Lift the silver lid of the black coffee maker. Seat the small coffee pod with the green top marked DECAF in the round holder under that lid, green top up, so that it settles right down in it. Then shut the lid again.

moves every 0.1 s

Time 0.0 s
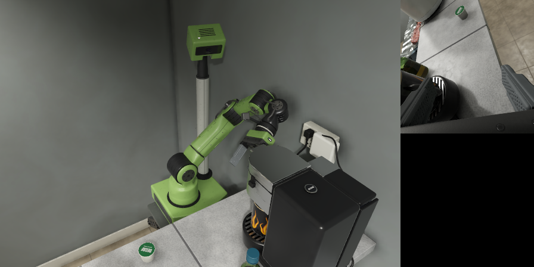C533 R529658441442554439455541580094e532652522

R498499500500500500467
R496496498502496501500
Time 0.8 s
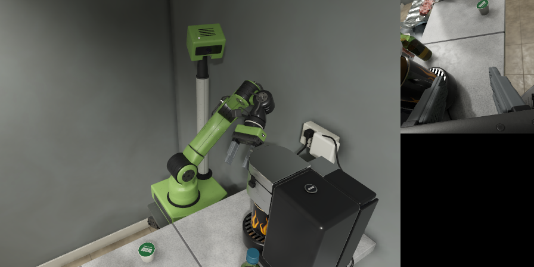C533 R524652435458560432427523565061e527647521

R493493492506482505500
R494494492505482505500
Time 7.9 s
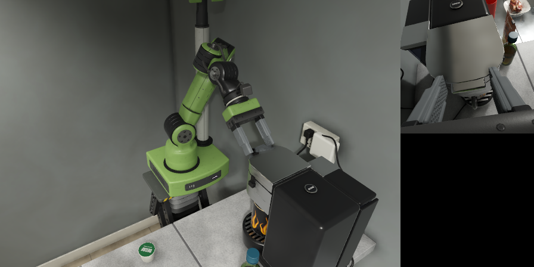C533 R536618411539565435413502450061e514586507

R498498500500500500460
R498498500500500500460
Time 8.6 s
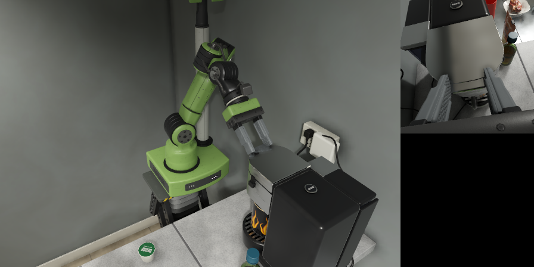C533 R536618411539565435413502450048e514586507

R498492500
R498485500498500498500
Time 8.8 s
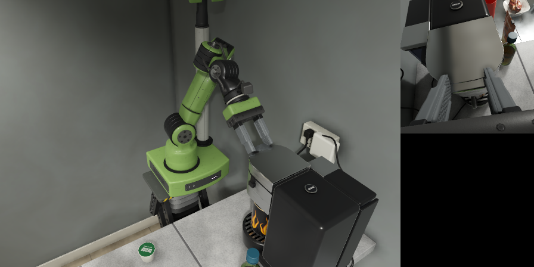C533 R537617411539565435413502450048e513585507

R499478499497500497500
R501472496496501497500e495497497
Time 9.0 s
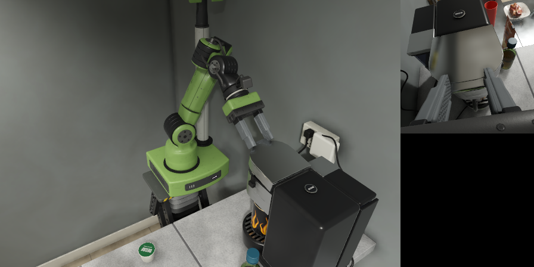C533 R537612410540563434414502450048e511585507

R503468492495501497500
R506466488495501496500
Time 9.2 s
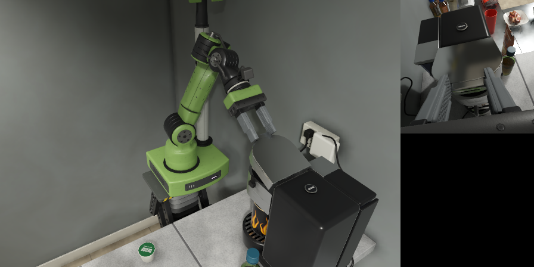C533 R538605409541560431413502450048e510584505

R508466483495501496500
R511468479494500496500
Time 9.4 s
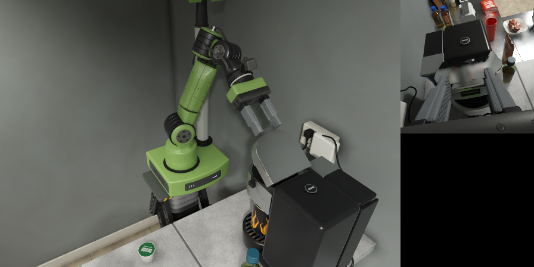C533 R540598405542557429413502450048e507582502

R513471476494500496500
R514476474494500495500
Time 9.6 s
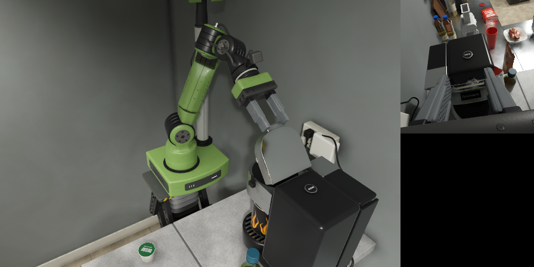C533 R543592400543553427413501450048e505581498

R514481474495500495500
R512486476496500496500
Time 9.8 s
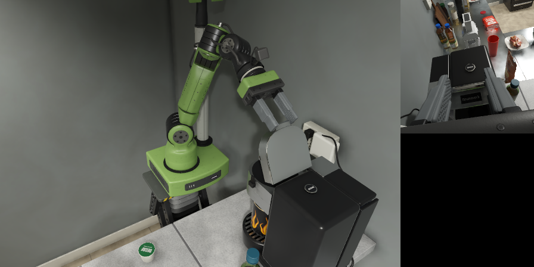C533 R546589395543550425413502451048e505581494

R511490479497499497500
R508494484497499497500
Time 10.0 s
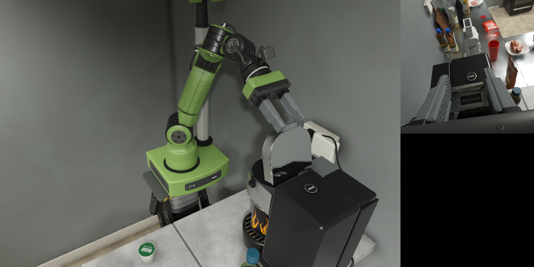C533 R548587391544548424413501450048e505582490

R505497489498499497513
R502499494
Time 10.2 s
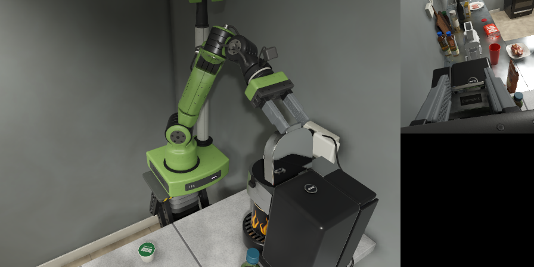C533 R549587390545546423413501450048e505582488

hold
hold
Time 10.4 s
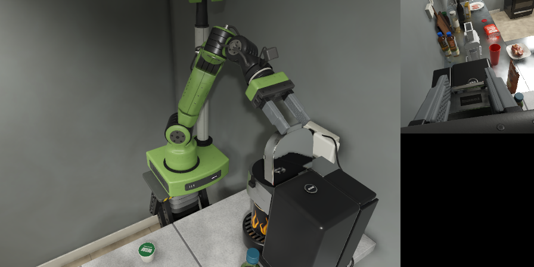C533 R549587389545546423413502450050e506582487

R498500499
hold
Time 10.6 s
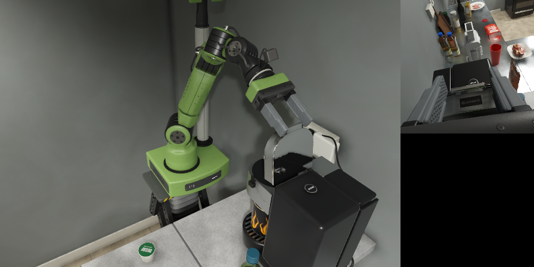C533 R550587389545546424413502450061e505582487

hold
hold
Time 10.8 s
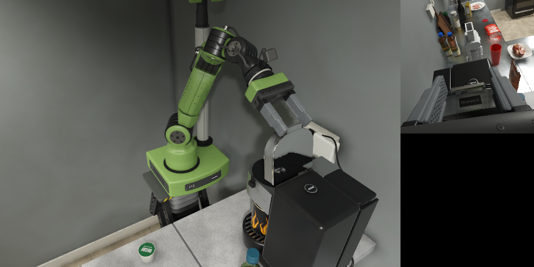C533 R549587389546546424413503450061e505582487

hold
hold
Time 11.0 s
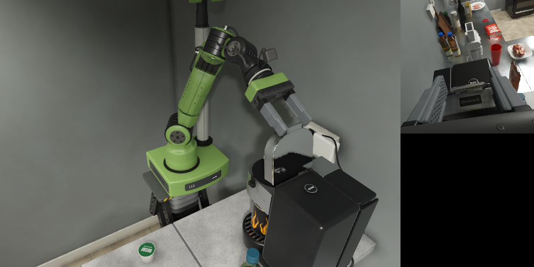C533 R549587389546546424413503450061e505582487

R490498514501500500500
R481499528502501501500
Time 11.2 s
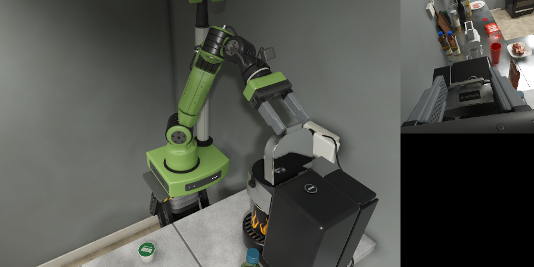C533 R547587392545547424413503450061e505582489

R470506535504504503500
R464516531506508504500
